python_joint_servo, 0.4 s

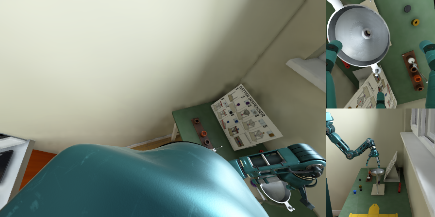R joints 50 32 99 -29 -100 -144, 349 -401 270, 1 -1 -100, 16 99 0, 148, tips 0 -84 153, 73 42 152, -73 42 153. Torso joints 845. Base. Camera 90 34 875, 46 26 -85, 50 -87 0
arm.servo_j([0.870, 0.552, 1.724, -0.514, -1.741, -2.506])
arm.gripper.move(0.148)
arm.move_thumb(0.000, -0.084, 0.153)
arm.move_index(0.073, 0.042, 0.152)
arm.move_middle(-0.073, 0.042, 0.153)
torso.move(0.845)
base.move(0.000, 0.000, 0.000)

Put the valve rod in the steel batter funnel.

arm.servo_j([0.675, 0.436, 1.975, -0.535, -1.870, -2.575])
arm.move_middle(-0.072, 0.042, 0.153)
